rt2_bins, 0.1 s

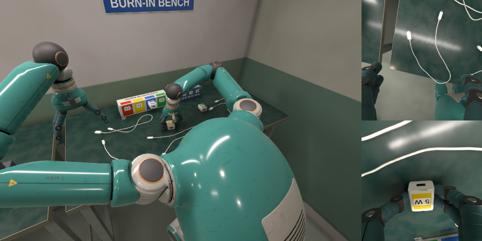R 421 -89 23, 23 -9 -97, 43 90 2, 36, tips 0 -27 146, 12 26 147, -12 26 147. L 391 301 224, -1 0 -100, 0 -100 0, 126, tips 0 75 145, 12 -74 147, -12 -74 147. Base. Camera -144 335 600, 59 -52 -62, -65 -76 2

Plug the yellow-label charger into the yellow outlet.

0 128 128 129 128 128 128 217 128 132 126 128 124 127 128 124 127 128 128 128 128 128 128 0 128 128 128 128 128 128 128 128 128 128 128 128
